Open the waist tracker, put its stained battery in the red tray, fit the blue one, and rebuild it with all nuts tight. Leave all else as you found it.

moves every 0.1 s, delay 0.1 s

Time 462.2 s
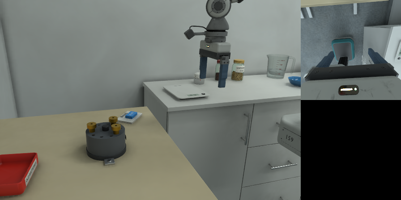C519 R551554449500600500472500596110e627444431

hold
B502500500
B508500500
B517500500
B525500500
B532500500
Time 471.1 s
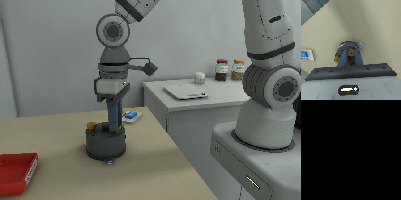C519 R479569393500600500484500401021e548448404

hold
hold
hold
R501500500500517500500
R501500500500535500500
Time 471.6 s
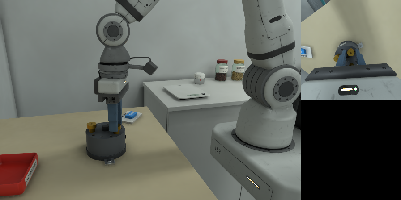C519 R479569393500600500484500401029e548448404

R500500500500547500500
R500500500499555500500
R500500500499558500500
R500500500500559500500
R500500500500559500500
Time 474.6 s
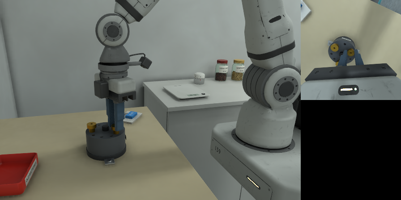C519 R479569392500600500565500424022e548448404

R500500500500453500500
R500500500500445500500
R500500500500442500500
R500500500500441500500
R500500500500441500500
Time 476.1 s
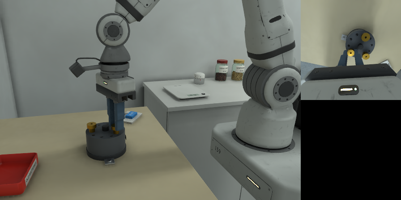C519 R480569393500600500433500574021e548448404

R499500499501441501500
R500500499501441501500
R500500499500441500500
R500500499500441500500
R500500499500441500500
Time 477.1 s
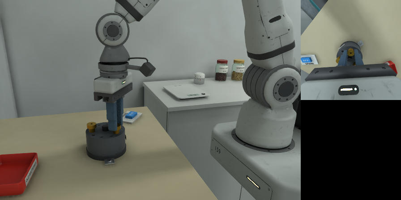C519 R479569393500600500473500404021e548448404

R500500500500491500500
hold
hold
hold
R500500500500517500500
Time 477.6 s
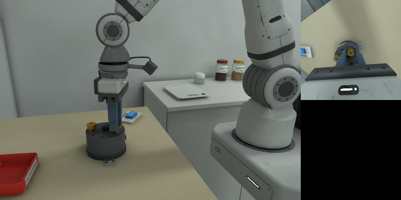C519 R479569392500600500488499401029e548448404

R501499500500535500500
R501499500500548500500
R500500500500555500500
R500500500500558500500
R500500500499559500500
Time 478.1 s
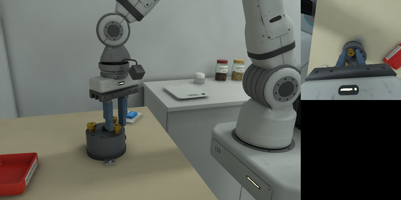C519 R479569392500600500422500438029e549448404

R500500500499559500500
R500500500500559500500
R500500500500559500500
R500500500499559500500
R500500500499559500500
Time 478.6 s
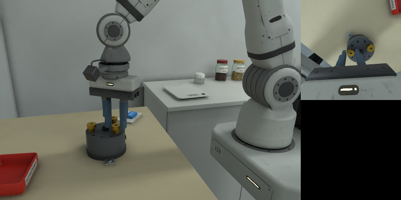C519 R479569392499600500410499543029e549448404

R500500500499559499500
R500500500500559499500
R500499500500559500500
R500499500500559500500
R500500500499559500500
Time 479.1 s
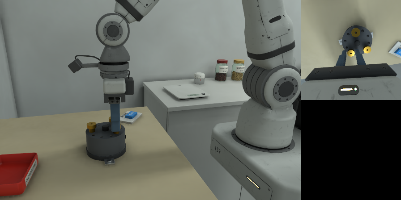C519 R479568392500600500498500600029e548448404

R500500500499559500500
R500500500500559500500
R501500500500559500500
R500500500499559500500
R500500500499559500500
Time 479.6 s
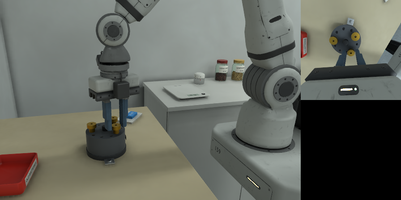C519 R480569392500600500589500546029e548448404

R500500500500559500500
R500500500500559500500
R500499500500557500500
R500499500499551500500
R500500500499541500485
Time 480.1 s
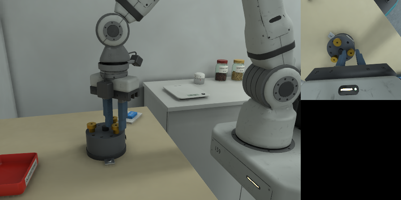C519 R479568392500600500582500443029e548448404

R500500500500524500500
hold
R500500500
R500500500500497500500
R500500500500483500500
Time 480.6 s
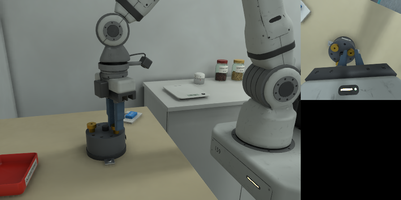C519 R479569392500600500562500421022e548448404

R500500500500467500490
R500500500500454500500
R500500500500445500500
R500500500501442501500
R500500500501441501500
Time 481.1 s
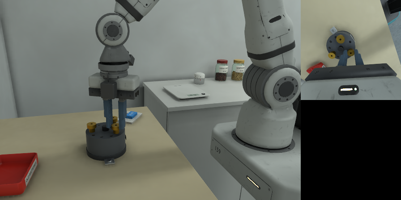C519 R479569392500600500599500486022e548448404

R500500500500441500500
R500500500500441500500
R500500500500441500500
R500500500501441500500
R499500500501441500500
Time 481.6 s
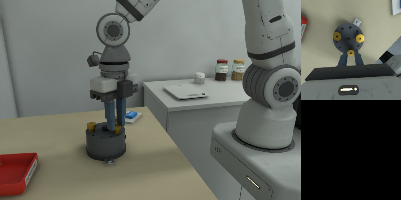C519 R480569392500600500556500583022e548448404

R499500500500441500500
R500500500500441500500
R500500500500441500500
R500500500500441500500
R500500500501441501500
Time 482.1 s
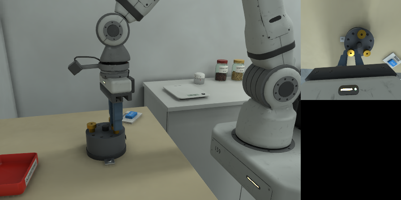C519 R480569393500600500451500587022e548448404

R500500500501441501500
R500500500500441500500
R500500500500441500500
R500500500501441500500
R500500500501441500500
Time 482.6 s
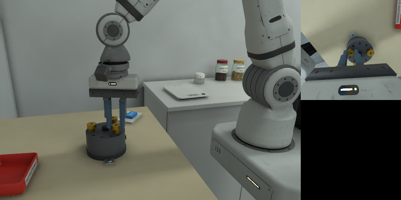C519 R480568393500600499400500495022e548448404

R500500500500440500500
R500500500500441500500
R500500500500442500500
R500500500500449501500
R500500500500459501510
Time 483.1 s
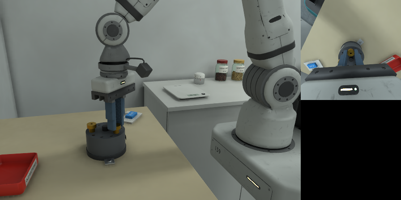C519 R479568393500600500459500409022e548448404

R500500500500476500508
hold
hold
hold
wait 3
R500499500500516500500
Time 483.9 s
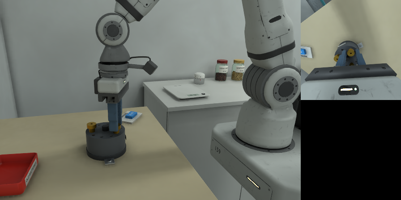C519 R479569393500600499487499401030e548448404

R500499500500534500500
R500500500500547500500
R500500500500555500500
R500500500500559500500
R500500500500559500500
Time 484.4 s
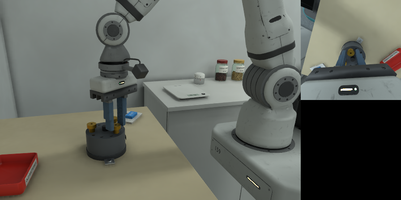C519 R479568393500600500429500429030e548448404

R500500500499559500500
R500500500499559500500
R500500500500559500500
R500500500500559500500
R500500500499559500500
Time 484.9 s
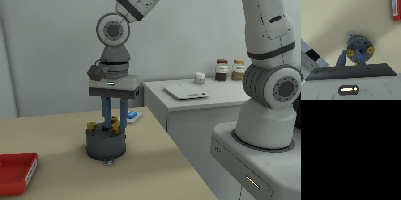C519 R479568393499600500405499532030e549448404

R501499500499559500500
R501499500499559499500
R500500500500559499500
R499500500500559500500
R500500500500559500500
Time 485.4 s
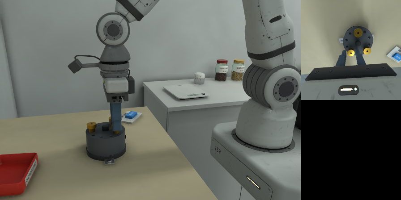C519 R479568393500600500487500599030e548448404

R501500500499559500500
R500500500499559500500
R500500500500559500500
R500500500500559500500
R500500500499559500500
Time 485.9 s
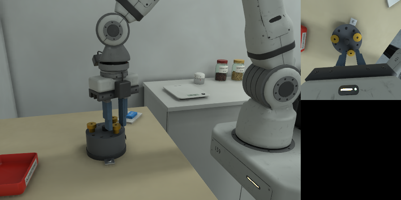C519 R479568393500600500583500555030e548448404

R500499500499559500500
R500499500500559500500
R500500500500557500500
R500500500500551500500
R500500500500541500485
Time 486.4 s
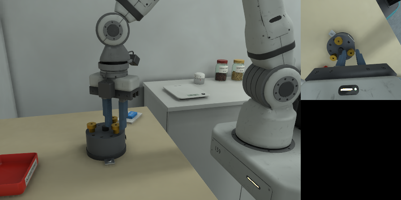C519 R479568392500600500587500451030e548448404

R500500500500524500500
hold
hold
hold
hold
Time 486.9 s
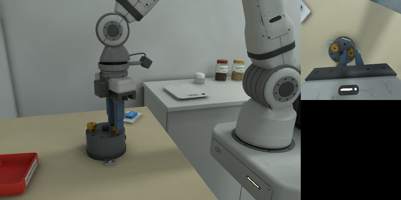C519 R479568392500600500561500421022e548448404

R500500500500497500500
R500500500500483500490
R500500500500467500500
R500500500500454500500
R500499500500445500500
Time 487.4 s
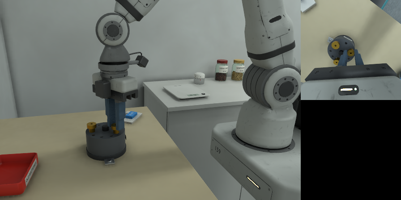C519 R479568392500600500579500439022e548448404

R500500500500442500500
R500500500500441501500
R500500500500441501500
R500499500501441500500
R500500500501441500500
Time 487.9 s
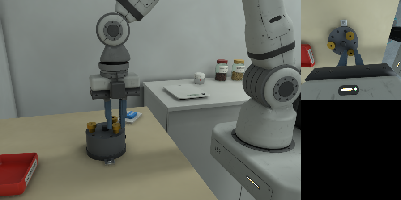C519 R480568392500600499591500541021e549448404

R500500500500441501500
R499500500500441500500
R499499500501441500500
R499500500501441501500
R499500500500441501500
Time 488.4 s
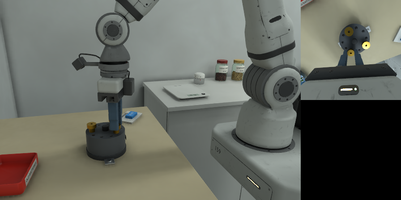C519 R480568393500600500504500600021e548448404

R499500500500441500500
R499500500501441501500
R500499500501441501500
R500499500501441501500
R500499500501441500500
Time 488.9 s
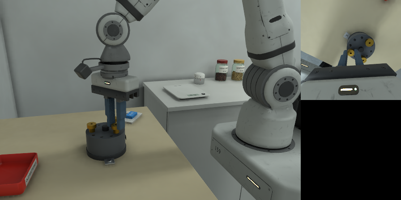C519 R480568393500600500412500548021e549448404

R500500499500441500500
R500500499500441501500
R500499499500441501500
R500500499500441500500
R500500500500442500500
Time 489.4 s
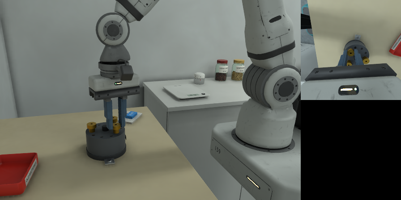C519 R479568393500600500418500443021e549448404

R500500500500449500500
R500500500500459501510
R500500500500476501508
R500500500500491500500
hold
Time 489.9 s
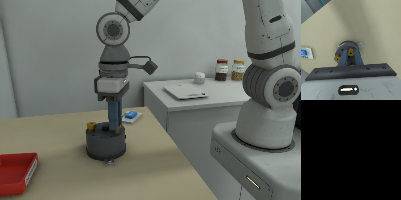C519 R479568393499600500486499401022e549448404

hold
hold
R500499500500513500500
R500499500500527500500
R500500500500541500500
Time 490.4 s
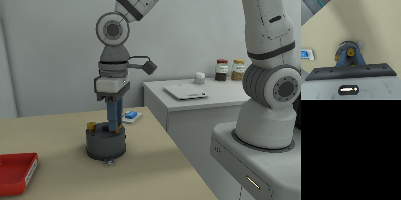C519 R479568393500600499475499403029e549448404

R500500500500551500500
R500500500500556500500
R500500500500558500500
R501500500499558500500
R500500500499558500500
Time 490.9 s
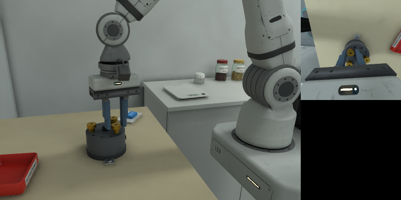C519 R479568392500600500405500468029e549448404

R500499500500558500500
R500500500500558500500
R500500500499558500500
R500500500499558500500
R500500500499558499500
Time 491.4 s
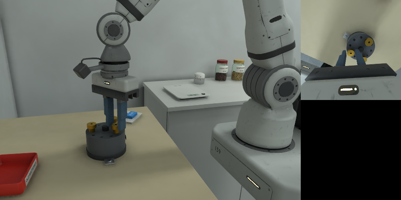C519 R479568393499600500428500569029e549448404

R500500500500557499500
R500500500500557500500
R500499500500558500500
R501499500499558500500
R500500500499556500500
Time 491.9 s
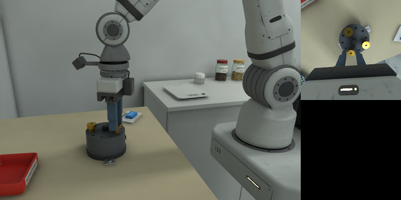C519 R479568392500600500528500596029e549448404

R500500500500546500500
R500500500500533500485
R500500500500518500500
hold
hold
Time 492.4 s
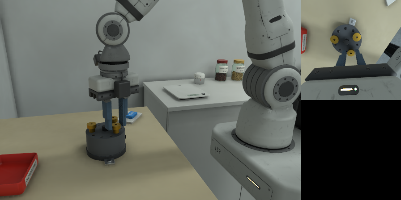C519 R479568393500600500579500561029e549448404

hold
hold
R500500500500498500500
R500500500500488500500
R500500500500475500490
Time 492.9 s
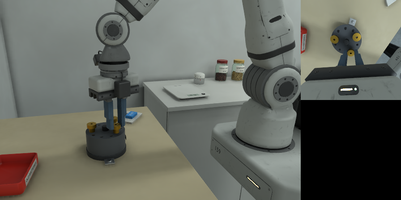C519 R479568393500600500577500564022e549448404

R500500500500460500500
R500500500500448500500
R500500500500443500500
R500500500500442500500
R500500500501442500500
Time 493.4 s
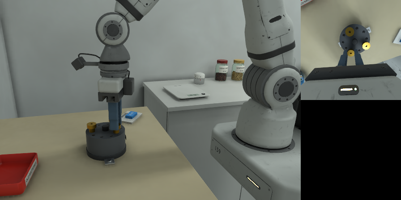C519 R479568393500600500501500600021e549448404

R500500500501442501500
R500500500500442501500
R500500500501442500500
R500500500501442500500
R500500500500442500500
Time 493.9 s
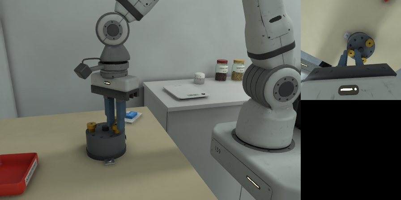C519 R479568392500600500412500547021e549448404

R500500500500442501500
R500500500501442501500
R500499500501443500500
R500499500500443500500
R500498500500442500500
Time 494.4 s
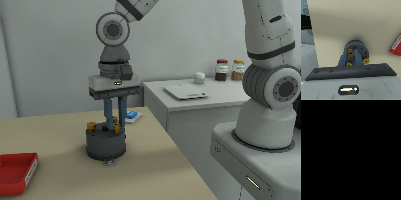C519 R480568392500600500417500444021e549448404

R500498500500444500500
R500498500500454501500
R500498500500467501500
R500499500500482500500
hold
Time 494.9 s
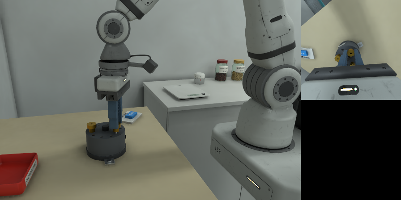C519 R480567392499600500486500401021e549448404

hold
hold
R500490500500512500500
R500480500500525500500
R501476500500538500500
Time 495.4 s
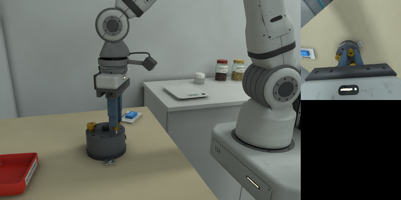C519 R479565392500600500475500403021e550448404

R503478499500548500500
R509484496500553500500
R516490492500554500500
R519497491499554500500
R519505491499554500500
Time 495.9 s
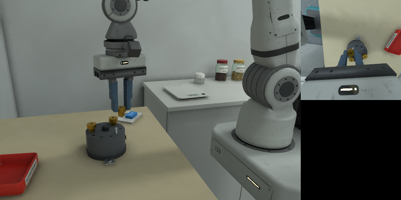C519 R484556390499600500408499461021e559445405

R516517492499554499500
R512527494499554499500
R508537496500554499500
R506541497500555500500
R503539498499555500500
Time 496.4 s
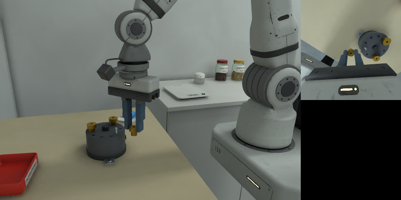C519 R491570387500600500419500558021e558446403

R502533499499552500500
R501524500500543500500
R500516500500531500500
R500508500500516500500
R500502500500505500500
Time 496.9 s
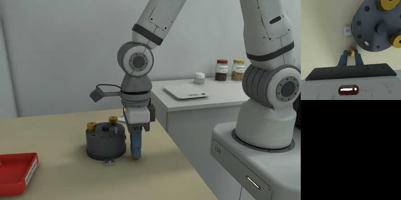C519 R492584386500600500483500599022e545450400

hold
hold
R500501500500500500511
hold
hold
hold
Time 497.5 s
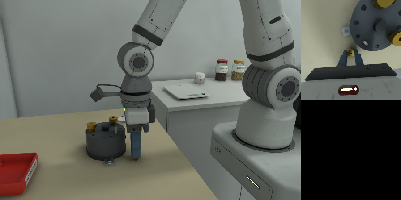C519 R492584386500600500486500599027e545450400

hold
hold
R500496500
R500491500
R501484500500505500500
R501478500500515500500
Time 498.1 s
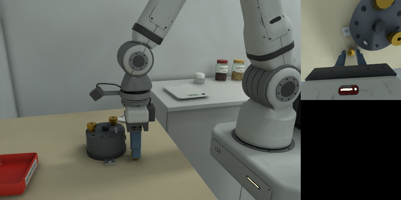C519 R492582386500600500485500599032e546449400

R500473501500529500500
R499470501499541500500
R497468503499548500500
R496468506500550500500
R492471510500550499500
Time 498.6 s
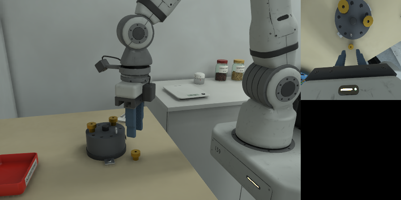C519 R491568387499600500543501590032e558446403

R487476515499551499500
R482484520500551500500
R480492523500550500500
R480500524500550500500
R480506524500550500500
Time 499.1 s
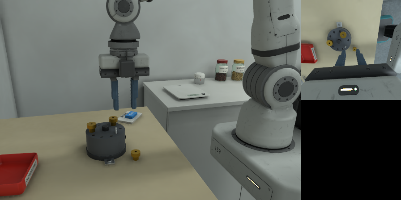C519 R484556396500600500599500517032e560445406

R483511520500550500500
R488517514500551500500
R493520507500545500500
R498519503500534500500
R500515500501521501500
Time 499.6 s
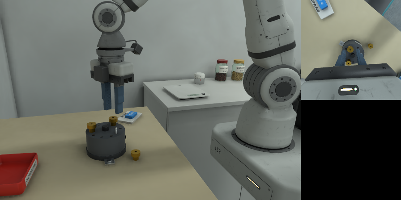C519 R476564405500600499573499431032e550448408

R500511500501509501500
R500507500500502500500
R500503500
hold
hold
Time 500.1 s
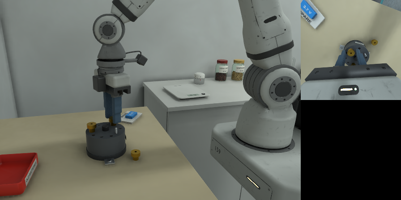C519 R476569405500600500558500419032e546449408

hold
R500500500500500500480
hold
hold
hold
R501500500500497500500
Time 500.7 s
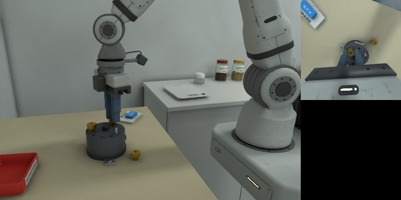C519 R476569405500600500558500419022e546449407

R501500500500483500500
R500500500500467500500
R500500499500454500500
R500500499501445500500
R500500500501442500500
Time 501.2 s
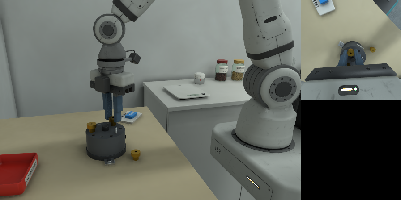C519 R476569405500600500587500451021e546449408

R500500500500441500500
R500500500500441500500
R500500500500441500500
R500500500500441500500
R500500500501441500500
